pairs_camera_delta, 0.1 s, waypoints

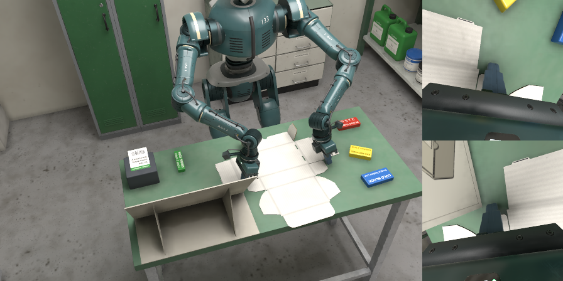R 123 172 1647, -11 85 51, -28 -52 81, 0. L 468 81 1709, 33 73 60, 28 53 -80, 0. Base. Camera 2122, -6 -71 -70

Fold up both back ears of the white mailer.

R: position x=+17 y=-2 z=+6 rotation rx=+0.3 ry=+0.1 rz=-0.4 grip=+1 | L: position x=-18 y=+8 z=-1 rotation rx=-0.1 ry=-1.1 rz=+1.9 | base forward=+0 left=+0 turn_left=+0.0
